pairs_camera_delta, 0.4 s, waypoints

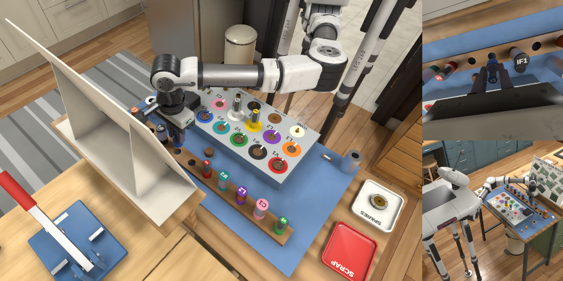R -97 -13 777, 0 60 80, -75 -53 39, 25. Base. Camera 1572, 0 -59 -80

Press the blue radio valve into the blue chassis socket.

position x=+52 y=-77 z=+13 rotation rx=+0.0 ry=+0.1 rz=+0.0 grip=-24 | base forward=+0 left=+0 turn_left=+0.0
